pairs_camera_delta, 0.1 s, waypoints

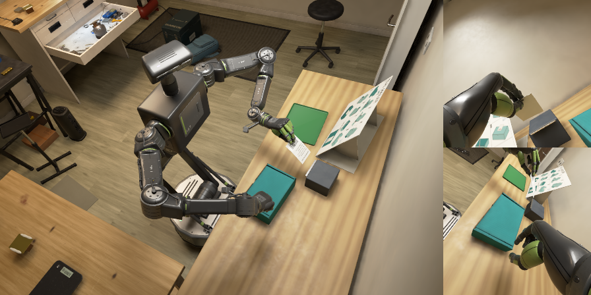R 146 246 1207, 7 63 77, 65 -61 44, 11, tips 15 28 124, 15 65 125, 6 44 74, -10 40 66, -22 39 60. L 305 -28 1343, 65 76 -4, -26 28 93, 0, tips 15 -39 124, 23 -51 125, 6 -50 125, -10 -42 56, -22 -41 51. Base. Camera 2138, -11 -60 -79

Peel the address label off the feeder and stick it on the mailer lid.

R: position x=-1 y=-1 z=-1 rotation rx=+0.2 ry=+0.2 rz=-0.4 grip=+1 thumb thumb_x=+0 thumb_y=+0 thumb_z=+0 index index_x=+0 index_y=+0 index_z=+0 middle middle_x=+0 middle_y=+0 middle_z=+0 ring ring_x=+0 ring_y=+0 ring_z=+0 little little_x=+0 little_y=+0 little_z=-1 | L: position x=-1 y=-2 z=+0 rotation rx=+0.0 ry=-0.1 rz=-0.1 thumb thumb_x=+1 thumb_y=-11 thumb_z=-3 index index_x=-1 index_y=+5 index_z=-2 middle middle_x=+0 middle_y=+5 middle_z=-3 ring ring_x=+0 ring_y=+1 ring_z=+1 little little_x=+1 little_y=+1 little_z=+1 | base forward=+0 left=+0 turn_left=+0.0
